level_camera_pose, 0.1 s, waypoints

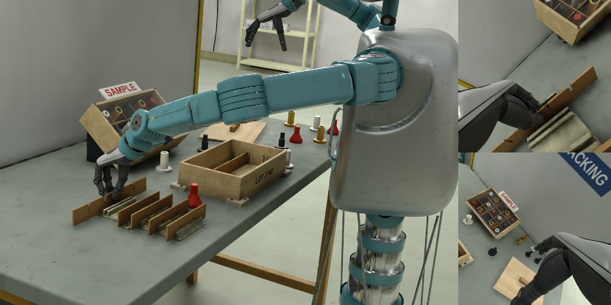R 140 280 2028, 0 100 0, -95 0 31, 96, tips 15 -12 123, 21 106 124, 4 106 125. L -237 589 1449, 0 100 0, 90 0 -43, 0, tips 15 -41 124, 24 -54 126, 6 -55 125. Base. Camera 628, 2 30 95, 100 -8 0
R535570757500600500405500531096t500500500i500500500m500500500 L441647612500600500590500457000t500500500i500500500m500500500 B500500500

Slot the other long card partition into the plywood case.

L441646612499600500590501456000t502482493i498509496m499509496
